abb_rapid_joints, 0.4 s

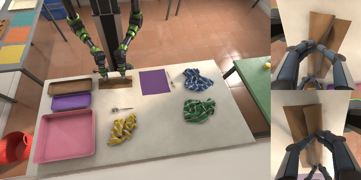R joints -29 -15 101 -24 -51 -141, 392 -85 46, 0 0 -100, -100 0 0, 5, tips 0 -12 146, 12 11 146, -12 11 147. L joints -30 -14 99 -24 -52 -140, 399 76 45, 0 0 -100, 100 0 0, 5, tips 0 11 145, 12 -11 147, -12 -11 147. Torso joints 765. Base. Camera 1044 117 1057, -44 5 -90, 13 99 -1
T_ROB_R: MoveAbsJ [-29.5,-15.4,100.6,-23.9,-51.2,-141.0], vmax, fine, tool0;
T_ROB_R: g_MoveTo 5.3;
T_ROB_R: Set_thumb [0.0,-11.6,145.6];
T_ROB_R: Set_index [11.5,10.8,146.4];
T_ROB_R: Set_middle [-11.5,10.6,146.8];
T_ROB_L: MoveAbsJ [-30.1,-13.7,99.1,-24.0,-51.9,-140.4], vmax, fine, tool0;
T_ROB_L: g_MoveTo 5.1;
T_ROB_L: Set_thumb [0.0,11.4,145.4];
T_ROB_L: Set_index [11.5,-10.7,146.9];
T_ROB_L: Set_middle [-11.5,-10.7,146.7];
Set_torso [765.4];
Set_base [0.0,0.0,0.0];

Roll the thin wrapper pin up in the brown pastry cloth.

T_ROB_R: MoveAbsJ [-30.7,-16.9,101.8,-24.8,-51.4,-139.4], vmax, fine, tool0;
T_ROB_R: g_MoveTo 5.4;
T_ROB_R: Set_thumb [0.0,-11.5,145.4];
T_ROB_R: Set_index [11.5,10.3,146.7];
T_ROB_R: Set_middle [-11.5,10.5,146.8];
T_ROB_L: MoveAbsJ [-31.2,-15.3,100.4,-24.7,-52.1,-139.0], vmax, fine, tool0;
T_ROB_L: g_MoveTo 4.9;
T_ROB_L: Set_thumb [0.0,12.5,145.4];
T_ROB_L: Set_index [11.5,-10.2,146.2];
T_ROB_L: Set_middle [-11.5,-11.0,146.6];
